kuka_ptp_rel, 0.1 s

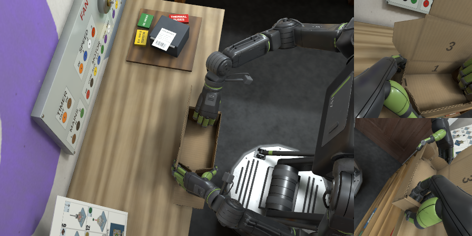R joints 42 26 -54 97 69 -75 -45, 418 -28 826, 6 -5 -100, -10 99 -6, 22, tips 15 31 123, 21 68 125, 4 69 125, -13 67 121, -28 67 109. L joints -14 15 5 119 50 -53 26, 409 157 836, 16 -77 -62, -98 -20 0, 96, tips 9 14 120, 20 -118 115, 4 -117 118, -12 -116 116, -28 -112 96. Torso joints 433. Base. Camera 378 484 1973, 12 -38 -92, -95 -31 1

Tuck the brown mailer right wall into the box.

R: PTP_REL {A1 0.00, A2 0.09, A3 0.05, A4 0.01, A5 0.07, A6 -0.02, A7 -0.08}
R: GRIP(5.8)
R: SET_thumb({thumb_x 0.0, thumb_y 2.0, thumb_z -0.5})
R: SET_index({index_x 0.1, index_y -1.3, index_z -0.4})
R: SET_ring({ring_x -0.1, ring_y -1.4, ring_z 0.3})
L: GRIP(95.9)
